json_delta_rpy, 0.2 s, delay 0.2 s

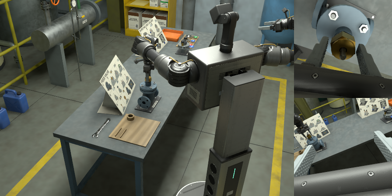R 333 -521 1393, 82 49 -29, 50 -87 -4, 110. L 635 162 1018, 0 0 -100, 80 -60 0, 54. Base. Camera -1101 979 2118, 76 -35 -55, -42 -91 0

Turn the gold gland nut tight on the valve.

{"left": {"position": {"x": -0.3, "y": 0.7, "z": 0.1}, "rotation": {"roll": 0.0, "pitch": -0.1, "yaw": 24.9}}}
